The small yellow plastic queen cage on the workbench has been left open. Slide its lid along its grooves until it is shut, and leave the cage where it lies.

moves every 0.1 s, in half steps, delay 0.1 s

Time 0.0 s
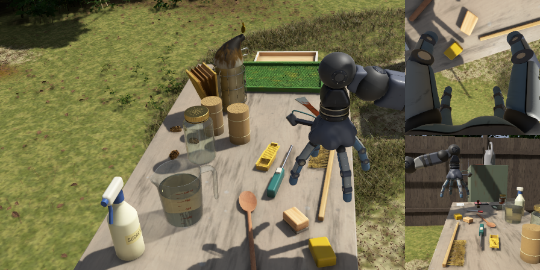C531 R558657462499600501598501520150t500414647i586500647m500586647r414500647e622615454

hold
Rt500508503i496500502m500496502r504500502
Rt500537510i481501507m500481507r519501507
Rt500569507i458503510m499458510r542502510
Rt500591489i447504507m499447507r553503507
Rt500578476i451503502m499451502r549502502
Rt500545478i470502499m500470499r530501499
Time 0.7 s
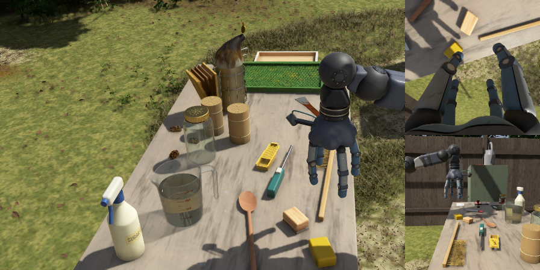C531 R558657462499600501598501520031t500496651i543503657m499543657r457502657e622615454

Ri493501500m500494500r507500500
Rt500505496i497500499m500496499r503500499
Rt500500499i495498491m500490491r505499491
Rt500487508i492497474m501489473r508498474
Rt500484508i500496458m501492457r500498458
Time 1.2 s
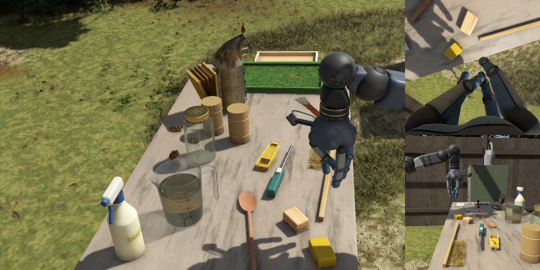C531 R558657462499600501598501520000t500521637i522504654m499527655r478503654e622615454

Rt500483509i506497463m501498459r494498463
hold
Rt500493502i504500492m500503491r496499492
Rt500494502i503500497m500502497r497500497
Rt500496502m500501498
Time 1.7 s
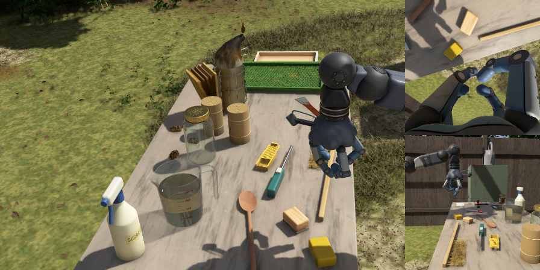C531 R558657462499600501598501520004t500503645i522500609m500523611r478500609e622615454

Rt500498501 B505500500
B517500500
B527500500
B528500500
B517500500
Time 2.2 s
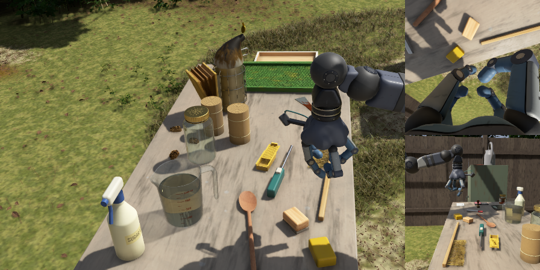C531 R551657464499600501598501520007t500500646i523500608m500523608r477500608e613615456

hold
hold
hold
hold
hold
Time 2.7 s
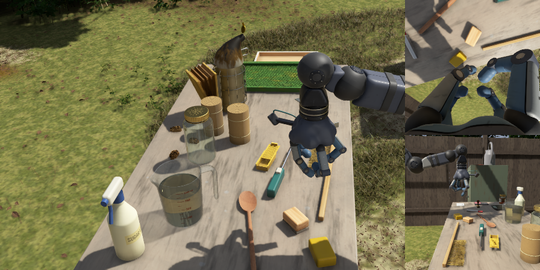C531 R548657465499600501598501520007t500500646i523500608m500523608r477500608e612615457

hold
R499500503
R490500526502502506500
R473500572503506516500
R460498629506512525500
R457492678511516534500
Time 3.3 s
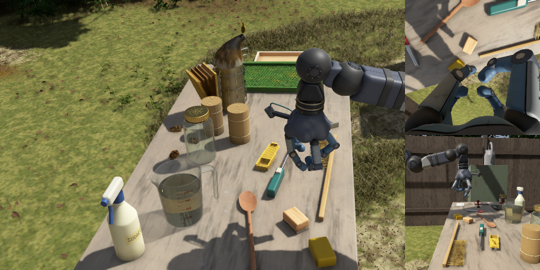C531 R543657479489599503598510516007t500500646i523500608m500523608r477500608e612614463

R466484715517516541500
R486476729523518539500
R506474714526518534500
R519474675523514526500
R520482615516510516500
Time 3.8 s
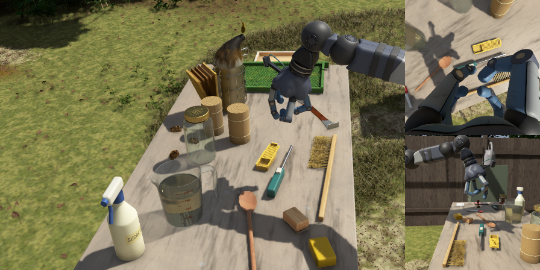C531 R538652529463590522593536506007t500500646i523500608m500523608r477500608e616611481

R512490557509506508500
hold
hold
R501500502
hold
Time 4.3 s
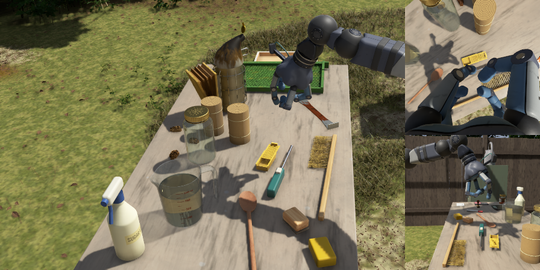C531 R540650540460587528591541505007t500500646i523500608m500523608r477500608e619610486

R500506500
R500516500e503518501
R502530499e503534501
R502540499e503544501
R500548500e502546499
